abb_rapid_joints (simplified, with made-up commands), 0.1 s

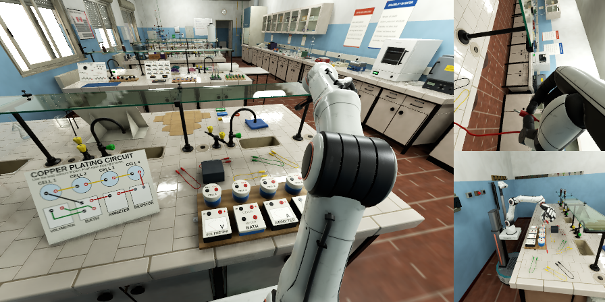R joints 29 17 73 -67 52 -3, 616 -498 1306, -22 -71 -67, 87 -45 20, 0, tips 25 53 155, 26 78 157, 9 64 89, -15 61 79, -32 59 72. Torso joints 516. Base. Camera 28 139 1599, 80 -15 -59, -18 -98 0
MoveAbsJ [28.8,17.4,72.6,-67.4,52.0,-3.4], v10, fine, tool0;
g_MoveTo 0.0;
Set_thumb [24.7,52.8,154.7];
Set_index [26.0,78.0,157.0];
Set_middle [9.3,63.9,89.0];
Set_ring [-14.7,60.6,79.4];
Set_little [-31.7,59.1,72.0];
Set_torso [516.1];
Set_base [0.0,0.0,0.0];

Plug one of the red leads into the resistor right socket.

MoveAbsJ [31.7,14.1,73.3,-65.4,61.5,-1.7], v400, fine, tool0;
Set_thumb [25.7,61.8,149.8];
Set_index [27.2,70.0,152.9];
Set_middle [9.3,64.0,88.9];
Set_ring [-14.3,60.7,79.5];
Set_little [-31.1,59.0,71.9];
Set_base [0.1,0.1,0.0];
